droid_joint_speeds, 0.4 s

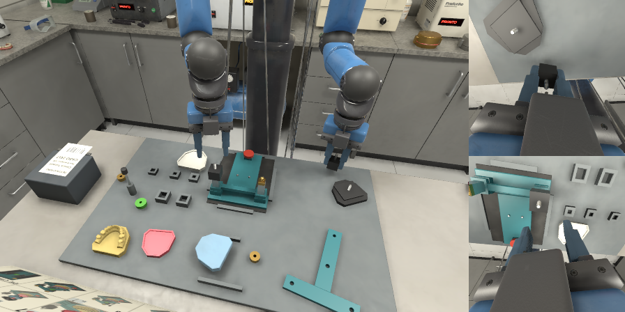R joints -23 7 108 -1 -113 4, 441 -67 1007, 3 0 -100, 31 -95 1, 52. L joints 5 -15 118 0 -102 -20, 343 238 939, 2 0 -100, -27 -96 -1, 27. Torso joints 825. Base. Camera 908 93 1445, -71 -16 -68, -21 98 -1

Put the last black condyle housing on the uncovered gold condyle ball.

[0.26, -0.47, 0.23, 0.02, 0.22, -2.13, 0.14, -0.74, 0.30, 0.01, -0.01, -0.30, 1.00, 1.00, 0.000, 0.000, 0.000, 0.000]
